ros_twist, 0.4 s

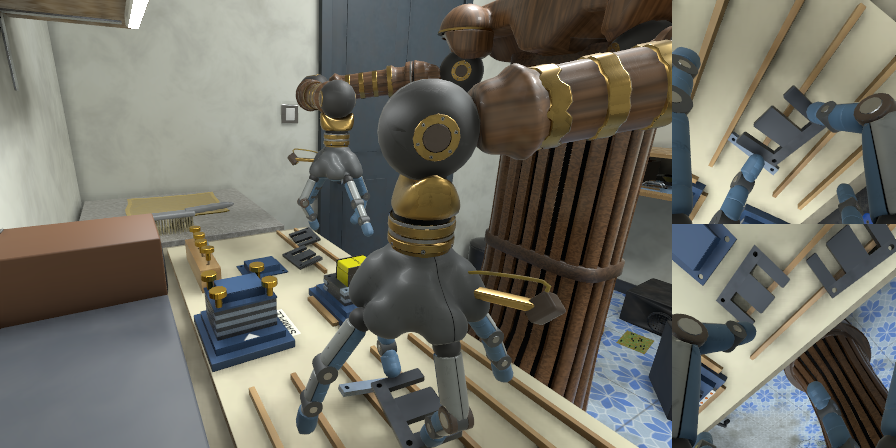R 558 -110 115, 0 0 -100, -100 -5 0, 89, tips 0 -54 179, 146 0 157, 0 54 179, -146 0 157. L 724 421 88, -6 -4 -100, 18 98 -5, 75, tips 0 47 178, 119 0 176, 0 -47 179, -115 0 177. Camera 951 688 391, -42 -85 -31, -90 44 2

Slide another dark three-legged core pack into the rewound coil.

right_twist: {linear: {x: -0.001, y: -0.001, z: 0.000}, angular: {x: 0.00, y: 0.00, z: 0.00}}
right_gripper: {position: 0.088}
right_thumb: {thumb_x: 0.000, thumb_y: 0.000, thumb_z: 0.000}
right_index: {index_x: 0.000, index_y: 0.000, index_z: 0.000}
right_middle: {middle_x: 0.000, middle_y: 0.000, middle_z: 0.000}
right_ring: {ring_x: 0.000, ring_y: 0.000, ring_z: 0.000}
left_twist: {linear: {x: -0.073, y: -0.168, z: 0.095}, angular: {x: 0.17, y: -0.01, z: 1.23}}
left_gripper: {position: 0.060}
left_thumb: {thumb_x: 0.000, thumb_y: 0.000, thumb_z: 0.000}
left_index: {index_x: 0.000, index_y: 0.000, index_z: 0.000}
left_middle: {middle_x: 0.000, middle_y: 0.000, middle_z: 0.000}
left_ring: {ring_x: 0.000, ring_y: 0.000, ring_z: 0.000}
